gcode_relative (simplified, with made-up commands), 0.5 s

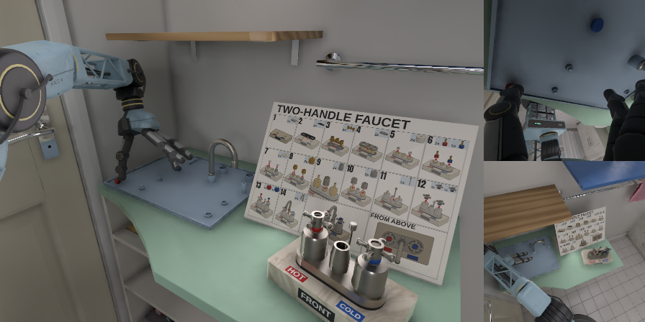R 709 316 879, -12 -33 -93, 50 -83 23, 152, tips 0 -90 176, 30 124 157, 0 88 178, -30 123 159. Camera 249 -393 1250, 72 56 -40, 61 -79 -1

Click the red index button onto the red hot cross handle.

G91 G1 X-4.1 Y4.4 Z0.4
